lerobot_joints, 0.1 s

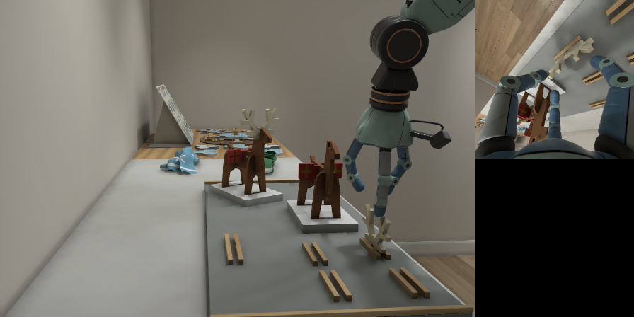R joints 18 3 124 -14 41 -24, 335 -163 124, 0 -22 -98, 96 29 -6, 64, tips 0 -23 147, 59 34 147, -24 14 146. Torso joints 230. Camera 612 585 322, -5 -98 -19, -100 5 0
{"j1.pos": 17.7, "j2.pos": 3.0, "j3.pos": 123.5, "j4.pos": -13.6, "j5.pos": 41.1, "j6.pos": -24.3, "grip.pos": 45, "thumb_x.pos": 0.0, "thumb_y.pos": -23.0, "thumb_z.pos": 146.8, "index_x.pos": 59.5, "index_y.pos": 34.2, "index_z.pos": 146.7, "middle_x.pos": -24.5, "middle_y.pos": 14.1, "middle_z.pos": 146.4, "t1.pos": 230.0}

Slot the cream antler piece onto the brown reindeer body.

{"j1.pos": 17.7, "j2.pos": 3.2, "j3.pos": 123.9, "j4.pos": -13.8, "j5.pos": 40.4, "j6.pos": -23.8, "grip.pos": 45, "thumb_x.pos": 0.0, "thumb_y.pos": -23.2, "thumb_z.pos": 146.9, "index_x.pos": 59.3, "index_y.pos": 34.4, "index_z.pos": 146.5, "middle_x.pos": -25.3, "middle_y.pos": 13.4, "middle_z.pos": 146.2, "t1.pos": 230.0}
